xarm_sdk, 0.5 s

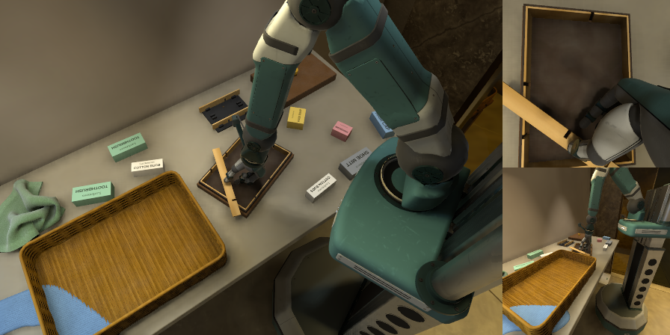R 443 86 861, 53 45 -72, -46 -55 -69, 11, tips 15 28 125, 15 65 125, 6 44 74. Base. Camera 125 486 1704, 30 -46 -84, -84 -55 0
arm.set_servo_cartesian([443.2, 86.4, 860.7, -136.0, -4.7, -44.5])
arm.set_gripper_position(99)
arm.move_thumb(15.0, 28.4, 124.5)
arm.move_index(15.4, 65.3, 125.4)
arm.move_middle(6.3, 43.8, 74.1)
base.move(0.0, 0.0, 0.0)

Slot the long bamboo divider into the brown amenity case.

arm.set_servo_cartesian([449.0, 92.6, 856.2, -136.0, -4.7, -44.0])
arm.move_thumb(15.1, 27.8, 124.7)
arm.move_index(15.0, 65.8, 125.6)
arm.move_middle(6.2, 43.7, 74.2)
base.move(0.1, 0.0, 0.0)
